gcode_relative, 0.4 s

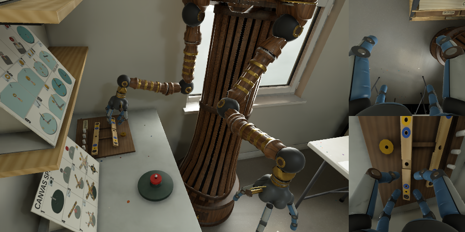R 425 -572 77, 21 -18 -96, 4 -98 19, 60, tips 0 -40 178, 39 0 179, 0 39 179, -39 0 179. L 604 406 138, 0 0 -100, 0 -100 0, 195, tips 0 110 179, 110 0 179, 0 -110 179, -110 0 179. Base. Camera 1212 302 869, -74 -40 -55, -51 85 7

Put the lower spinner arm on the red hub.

T1 G91 G1 X4.2 Y-5.5 Z-30.6 A-0.3 B-0.2 C-0.4 S53.7
T1 M100 (thumb) 0.0 1.2 1.0
T1 M100 (index) 0.6 0.0 1.3
T1 M100 (middle) 0.0 0.8 1.3
T1 M100 (ring) 0.3 0.0 0.8
